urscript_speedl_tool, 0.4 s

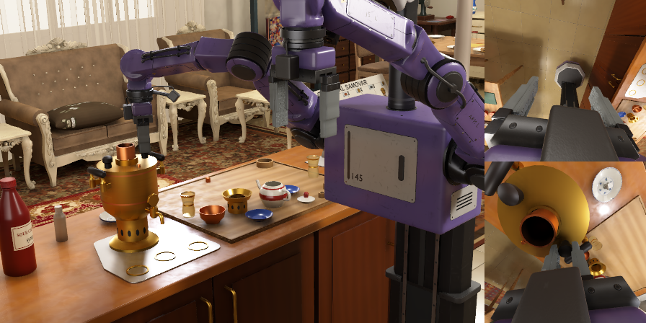R -275 494 1767, 0 100 0, -21 0 98, 24. L 88 275 1087, 0 100 0, -68 0 74, 94. Base. Camera 1684, -1 29 96, 100 3 0

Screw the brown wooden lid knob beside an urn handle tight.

speedl(in_tool([0.000, 0.000, 0.000, 0.00, 0.00, 2.02]), a=5) # right
rq_move(254) # right
speedl(in_tool([0.000, 0.000, 0.000, 0.00, 0.00, 0.00]), a=5) # left
rq_move(0) # left
set_base([0.000, 0.000, 0.000])
